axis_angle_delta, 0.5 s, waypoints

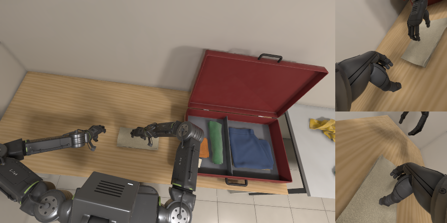R 470 -6 841, 0 0 -100, 15 99 0, 67, tips 12 -1 104, 18 79 105, 4 79 105, -11 80 102, -23 78 91. L 429 214 927, 0 0 -100, -91 42 0, 50, tips 12 -8 104, 17 -71 105, 3 -70 105, -11 -71 102, -23 -73 92. Base. Camera 112 -88 1965, 45 -7 -89, 7 -99 12

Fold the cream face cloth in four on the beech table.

right position: 0.3 0.4 -3.3; rotation: -0.03 0.02 1.00 8.7; gripper: 6.7; thumb: 0.0 0.0 0.0; index: 0.0 0.0 0.0; middle: 0.0 0.0 0.0; ring: 0.0 0.0 0.0; little: 0.0 0.2 -0.1
left position: 0.0 0.0 0.0; rotation: -0.25 0.78 0.58 0.1; gripper: 4.9; thumb: 0.0 0.0 0.0; index: 0.0 0.0 0.0; middle: 0.0 0.0 0.0; ring: 0.0 0.0 0.0
base: 0.0 0.0 0.0
